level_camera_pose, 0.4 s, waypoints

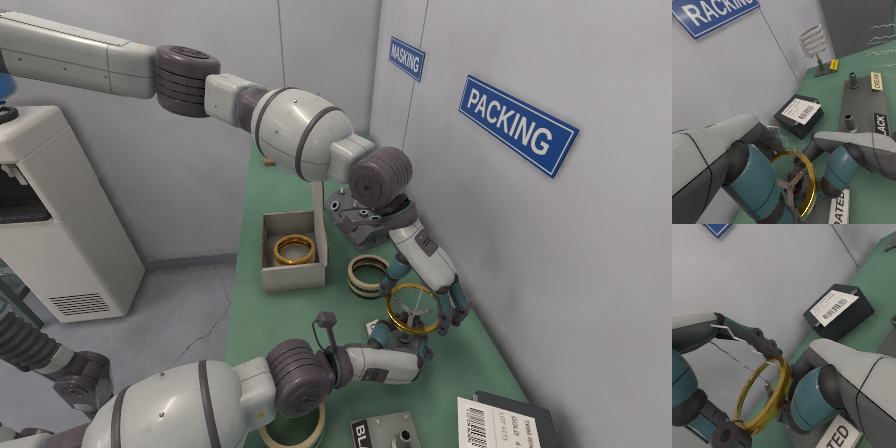R 156 531 354, 47 24 85, 84 18 -51, 5, tips 22 47 153, 31 67 155, 6 78 154. L 158 473 352, 0 100 1, -79 0 61, 101, tips 21 3 154, 30 -118 155, 6 -119 155. Base. Camera 1400, 1 62 78, 100 -2 0
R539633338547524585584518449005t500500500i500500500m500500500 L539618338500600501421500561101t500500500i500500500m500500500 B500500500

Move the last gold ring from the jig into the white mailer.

R539633338546524585584518449000t504520493i498481491m500494498 L539612338501600500421500561086t501478502i500514501m500505500
